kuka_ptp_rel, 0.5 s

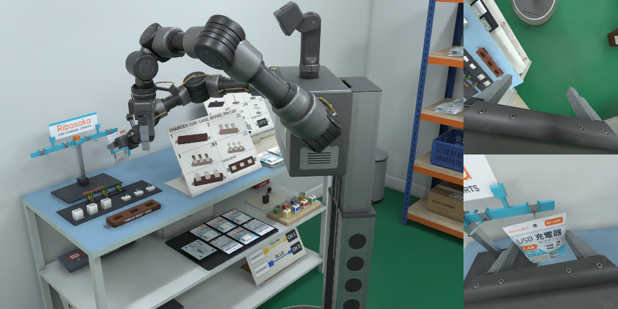R joints 86 26 -114 57 -53 -54 -20, 770 -467 975, 61 -68 -41, -71 -70 10, 93. L joints 137 17 -125 88 -74 45 153, 545 204 1232, 0 0 -100, 0 100 0, 110. Torso joints 777. Base. Camera 350 1510 1703, -3 -93 -38, -100 4 -2

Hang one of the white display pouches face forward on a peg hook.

R: PTP_REL {A1 -0.34, A2 -0.08, A3 -1.11, A4 -2.06, A5 2.72, A6 1.55, A7 -1.91}
R: GRIP(86.5)
